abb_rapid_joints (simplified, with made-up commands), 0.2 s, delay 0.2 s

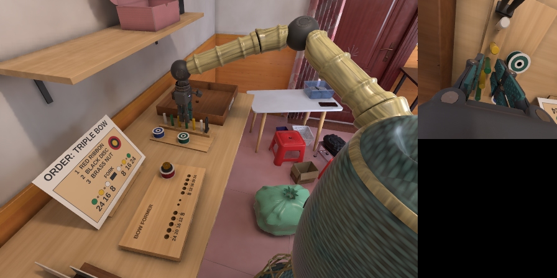R joints 116 21 56 83 -62 -71 20, 846 -47 90, 0 0 -100, -49 87 0, 26. Torso joints 554. Base. Camera 125 431 646, 59 -51 -63, -66 -75 -2
MoveAbsJ [115.7,20.9,56.2,83.0,-61.7,-71.4,20.4], v10, fine, tool0;
g_MoveTo 25.8;
Set_torso [554.3];
Set_base [0.0,0.0,0.0];

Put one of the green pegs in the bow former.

MoveAbsJ [115.0,21.1,56.6,83.1,-62.4,-71.2,20.7], v20, fine, tool0;
Set_base [-0.2,0.0,0.0];
